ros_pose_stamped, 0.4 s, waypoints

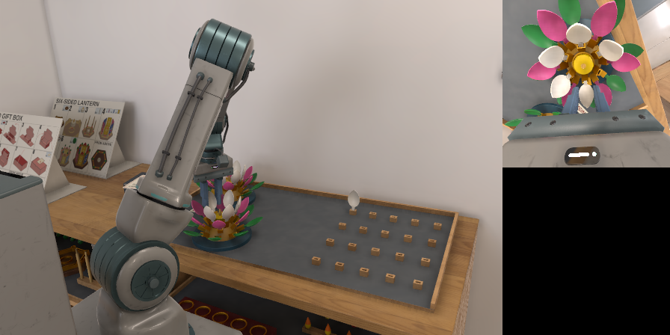R 499 172 96, 1 7 -100, -88 47 2, 26. Base. Camera -364 -496 568, 80 50 -33, 51 -86 -5
pose: {position: {x: 0.4985, y: 0.1723, z: 0.0959}, orientation: {x: -0.513, y: 0.858, z: 0.028, w: 0.022}}
gripper: {position: 0.0265}
base: {forward: 0.0000, left: 0.0000, turn_left: 0.000}

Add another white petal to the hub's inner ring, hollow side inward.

pose: {position: {x: 0.4984, y: 0.1719, z: 0.1002}, orientation: {x: -0.513, y: 0.858, z: 0.027, w: 0.022}}
gripper: {position: 0.0415}
base: {forward: -0.0009, left: 0.0000, turn_left: 0.000}
